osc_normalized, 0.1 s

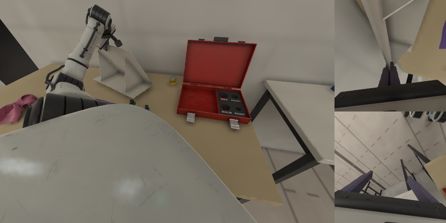R 427 -330 230, 35 0 -94, -1 100 0, 128. L 194 906 271, 1 79 -62, -79 -38 -49, 3. Base. Head 59 45. Camera 112 71 504, 36 61 -70, 86 -51 0

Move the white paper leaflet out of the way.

[0.000, 0.000, 0.000, 0.000, 0.000, 0.000, -1.00, -0.013, 0.019, -0.050, -0.001, -0.002, 0.013, 1.00, 0.000, 0.000, 0.000, 0.000, 0.000]
